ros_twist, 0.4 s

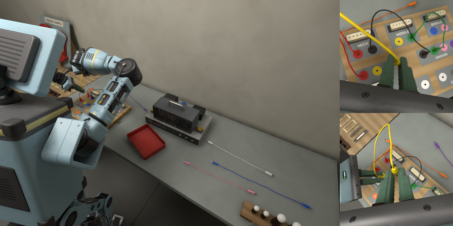R 550 29 291, 55 37 -75, 56 -83 0, 9. L 539 110 159, 36 -46 -81, -79 -62 0, 9. Base. Camera -276 -650 864, 70 14 -70, 19 -98 -1

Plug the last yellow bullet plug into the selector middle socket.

right_twist: {linear: {x: 0.051, y: 0.023, z: -0.221}, angular: {x: 0.08, y: -0.08, z: -0.15}}
right_gripper: {position: 0.000}
left_twist: {linear: {x: 0.029, y: 0.086, z: -0.072}, angular: {x: 0.01, y: 0.00, z: 0.05}}
left_gripper: {position: 0.000}
cmd_vel: {linear: {x: 0.000, y: 0.000}, angular: {z: 0.000}}
